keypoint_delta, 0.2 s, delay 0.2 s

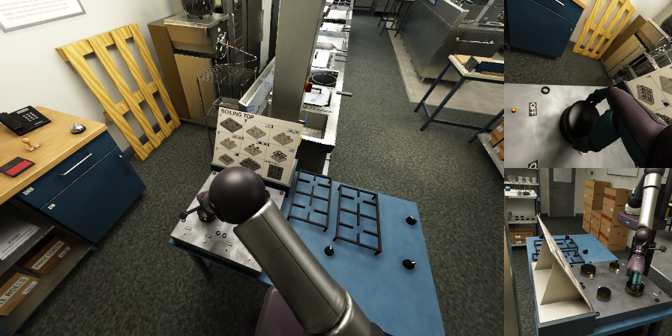R -205 781 441, 0 100 0, -50 0 87, 78, tips 15 2 125, 24 95 126, 6 95 125, -10 42 56, -22 42 51. Base. Camera 886, 0 75 66, 100 0 0

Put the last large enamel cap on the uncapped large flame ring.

R501508500492500514507500488t501531498i499485501m500484499r500500500l501500500 B500500500
